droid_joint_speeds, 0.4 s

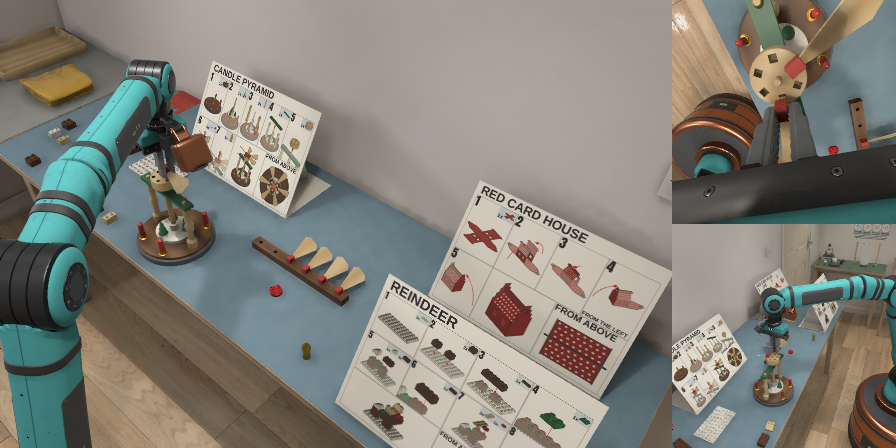R joints -20 17 76 1 89 134, 778 263 239, -5 0 -100, 91 -40 -5, 11. Base. Camera -66 -524 1081, 68 29 -68, 40 -91 1

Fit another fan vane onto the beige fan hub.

[0.00, 0.00, 0.02, 0.00, -0.02, 0.00, 1.00, 0.000, 0.000, 0.000]
